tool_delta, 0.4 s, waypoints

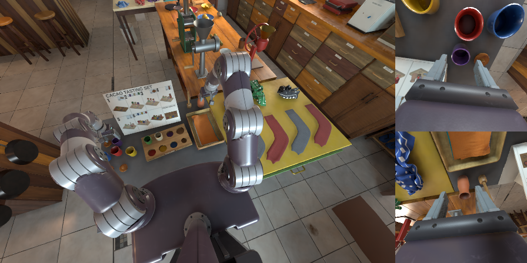R 59 659 626, -10 94 33, -96 0 -28, 65. L -550 768 379, -1 100 0, -96 0 -29, 65. Base. Camera 849, 0 87 49, 100 0 0

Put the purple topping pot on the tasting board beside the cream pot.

R500500500 L500498520500500501498 B500500500
